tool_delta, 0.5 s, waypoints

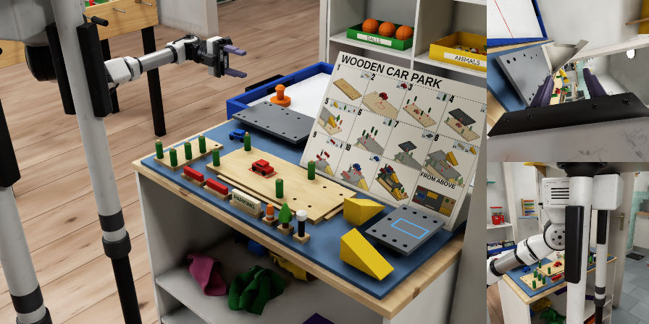R -31 586 1635, 74 3 -67, 2 -100 -2, 57. Base. Camera 757, -2 49 87, 100 4 0

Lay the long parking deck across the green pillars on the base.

R500501501500500500500 B515512493
